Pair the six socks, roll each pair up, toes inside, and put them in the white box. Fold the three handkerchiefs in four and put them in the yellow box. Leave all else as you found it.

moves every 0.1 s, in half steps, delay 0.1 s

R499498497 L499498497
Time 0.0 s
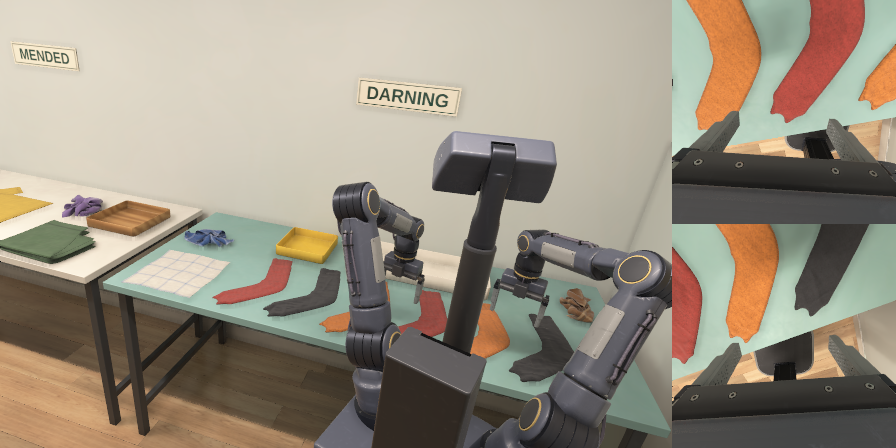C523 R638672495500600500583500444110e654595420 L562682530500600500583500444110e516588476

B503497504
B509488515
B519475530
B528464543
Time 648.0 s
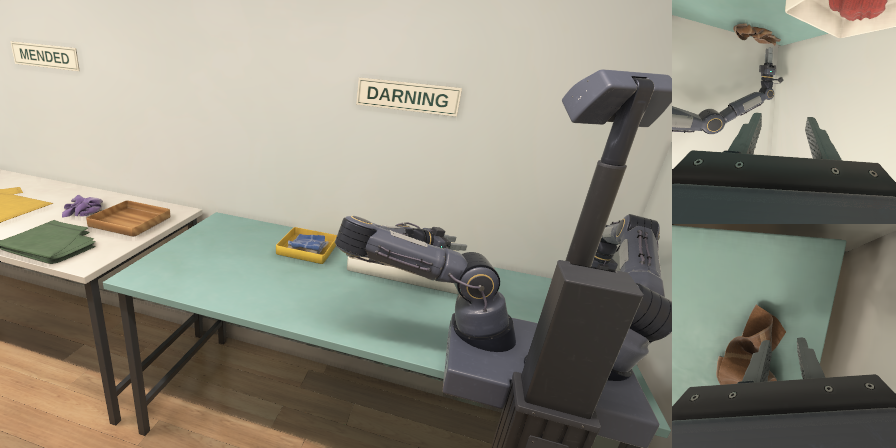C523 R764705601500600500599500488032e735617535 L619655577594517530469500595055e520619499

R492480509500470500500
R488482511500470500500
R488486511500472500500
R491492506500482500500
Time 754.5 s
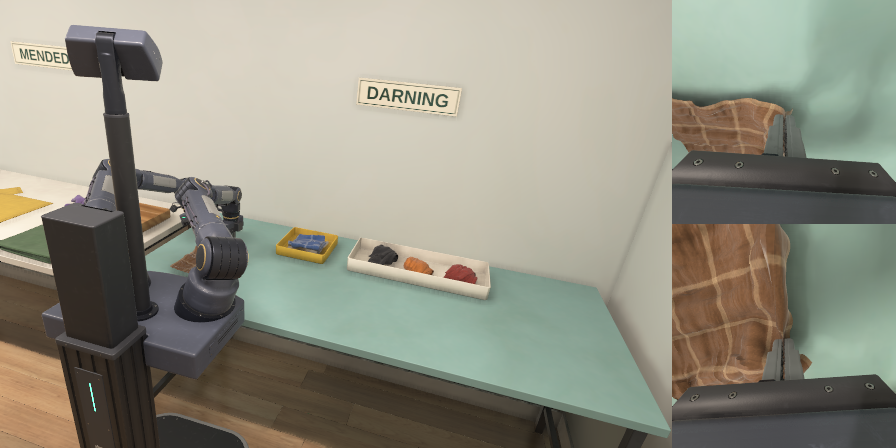C523 R407708644500600500537500593002e394624570 L373707658533593486538500593002e312625605

R502496504
L501498498502500501500
hold
hold
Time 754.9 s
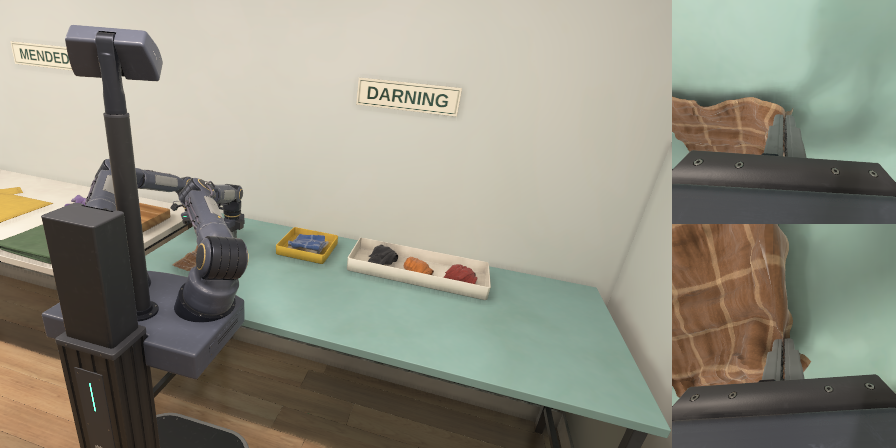C523 R407707646500600500537500593002e396626572 L373707659532594487537500593002e313625605

hold
hold
Le492522502
Le484534502
Le483540501
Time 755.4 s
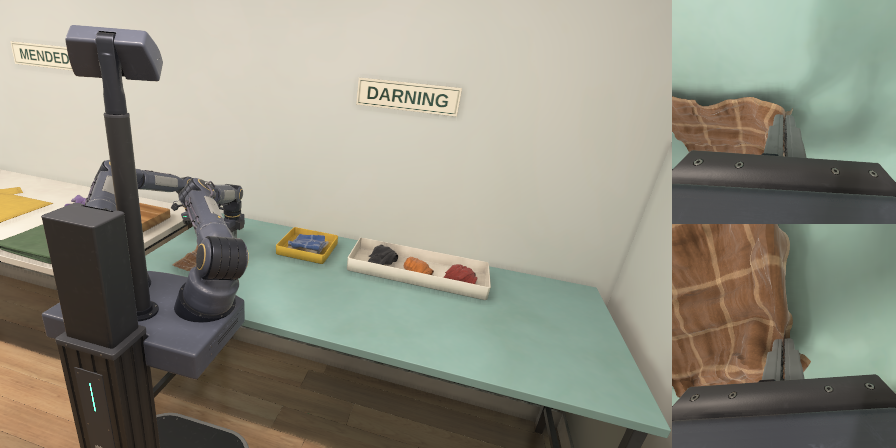C523 R407707646499600500537500593002e396626572 L373707659532594488537500593002e313626605

Le487538501
R502492494503500499500 L499492494e487528498
R499476490506498502500 L498476492504500498500e482504495
R498464484511500502500 L495464485506500494500
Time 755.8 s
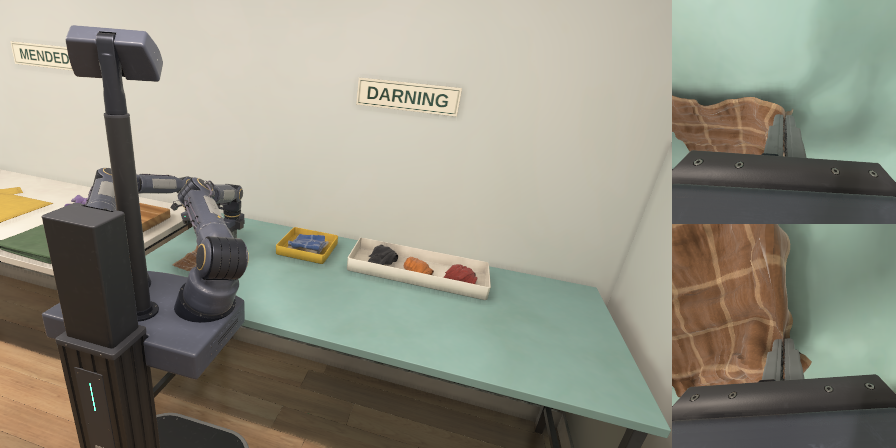C523 R407707646500600501537499593002e395625571 L373706659532594488537500593002e309632605

R496460481511500502500 L493460481507500493500
R495462478511500502500 L493464478507500493500
R495464475512500503500 L494466477508500495500
R493468471513500502500 L493470474509500494500
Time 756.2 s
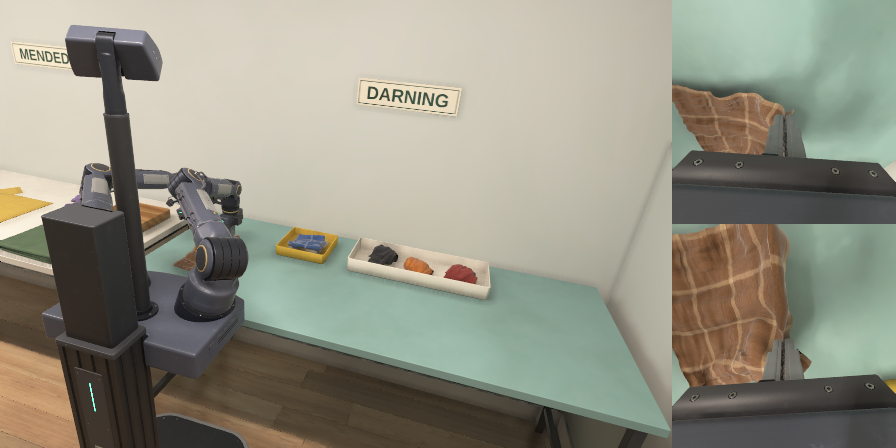C523 R406699642497600509537493593002e390616566 L372699656536593493537493593002e302628601

R492472468516498501500 L492472468512502493500
R490476467516498501500 L489476466513502492500
R491480466516498501500 L489478466513500492500
R491484463516500501500 L490482465513500492500e455486466
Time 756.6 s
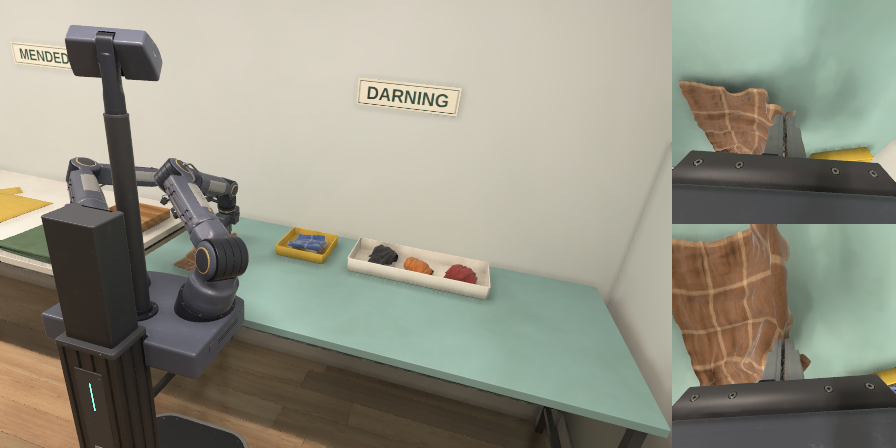C523 R404694636496598520536483592002e384606557 L370693650541591500537484591002e294622596

R489486462516500501500 L489486462514500493500e456486464
R489488462516500501500 L489488462513502494500e459486464
R489492462514498500500 L488492463512502493500
R490498460516498501500 L488498463512502493500
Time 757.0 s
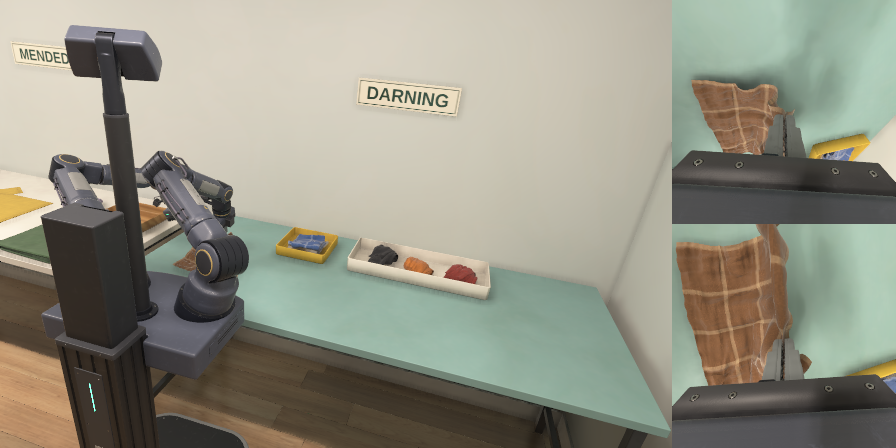C523 R402691629495595531536473589002e380599547 L367691642545589508537473589002e285618588

R489504462516498501500 L487502461513500492500
R491506463514498500500 L487506461512500493500
R489510462514498500500 L488510463512502493500
R488514463514498500500 L488514463512502493500e469510470
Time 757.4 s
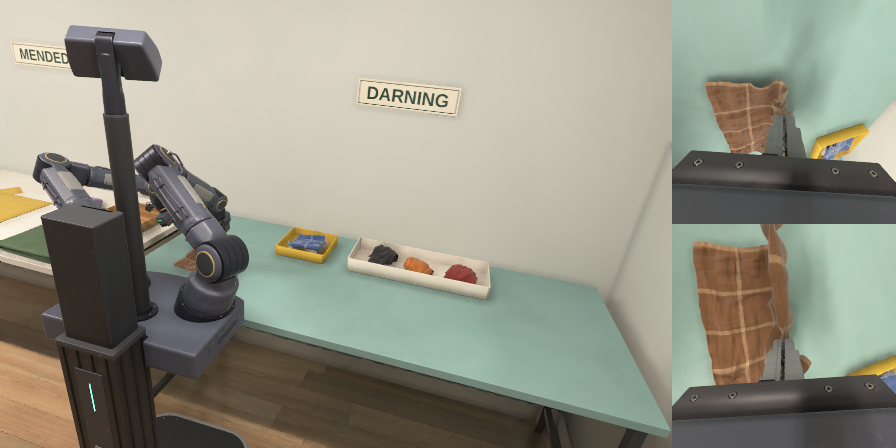C523 R399692621494591541535463586002e378593540 L365692635550585515535463586002e278615581

R490514465513498502500 L487514465512502493500e470508469
R490516465513498502500 L488516463512500493500e475502469
R492520464513500499500 L490518467510500495500
R492522464511500498500 L490520467509500497500
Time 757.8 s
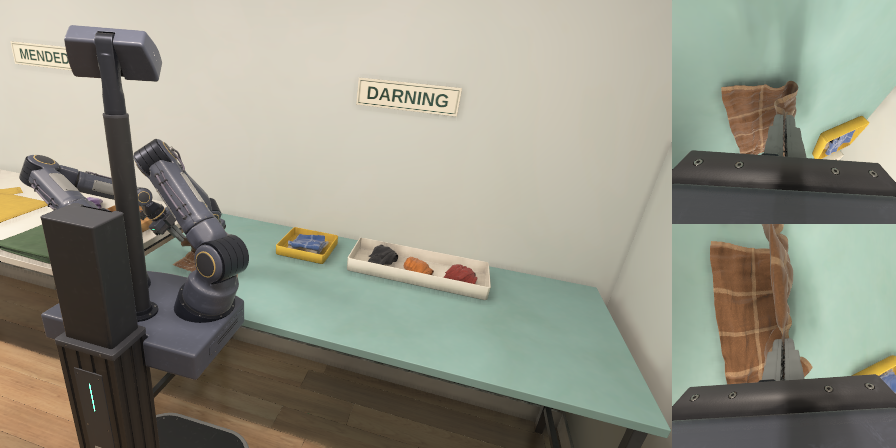C523 R397696614493586550534455582002e380588536 L362695628555581522534455582002e272616574

R491524466509500497500 L489524469508500498500
R493526471509500497500 L489526469508500498500
R493528474509500497500 L491528473508500498500
R495530475508500498500 L492528476508500498500e493504493
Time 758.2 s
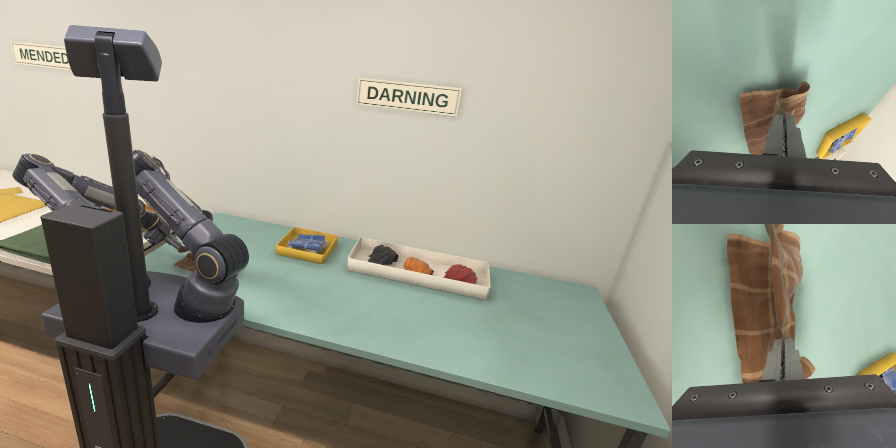C523 R395701608495583556533449579002e370595530 L360701622556578527533449579002e270614571

R495532475508500498500 L492530476508500498500e492514495
R495532478507500500500 L494532477506500499500e489520498
R496534481506500499500 L497534479506500499500e485534497
R498530484 L497532483506500499500e483542493
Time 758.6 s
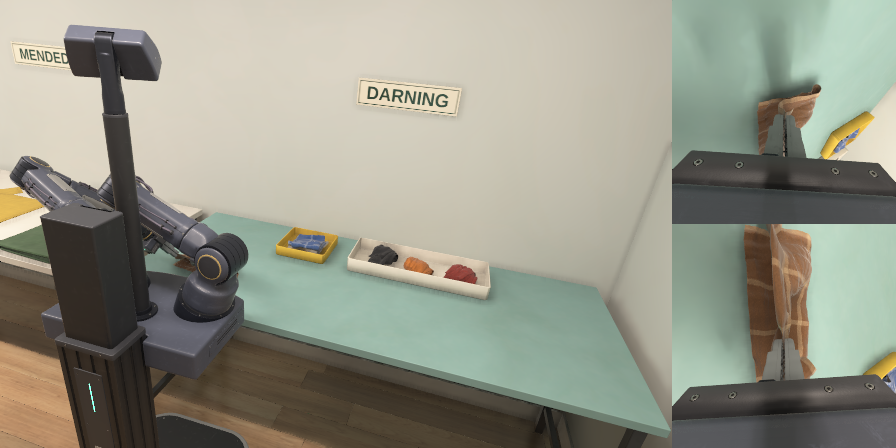C523 R393708604496580560532444576002e360608523 L359707617557576530533445577002e269616570

R499516490503500499500 Le488526492
hold
L501498498
hold
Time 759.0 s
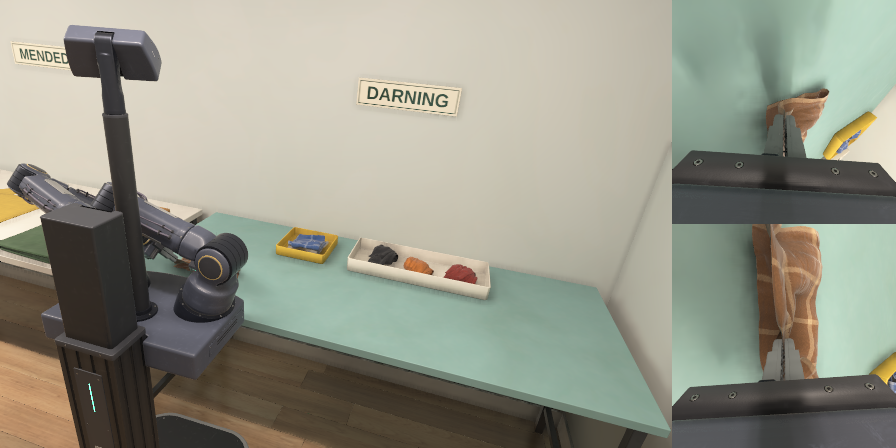C523 R393711602496579562532442575002e356615520 L358711616558575532532443576002e267622569

hold
hold
R502498497500500500514
L501498498
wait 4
